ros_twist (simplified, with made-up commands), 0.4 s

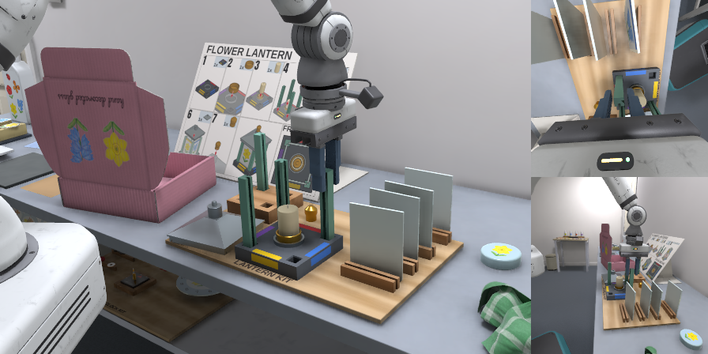R 449 -364 134, 0 0 -100, -85 52 0, 27. Base. Camera -460 -426 488, 92 16 -35, 15 -99 -6

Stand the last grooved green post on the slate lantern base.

twist: {linear: {x: 0.000, y: 0.000, z: 0.034}, angular: {x: 0.00, y: 0.00, z: 0.00}}
gripper: {position: 0.027}
cmd_vel: {linear: {x: 0.000, y: 0.000}, angular: {z: 0.000}}
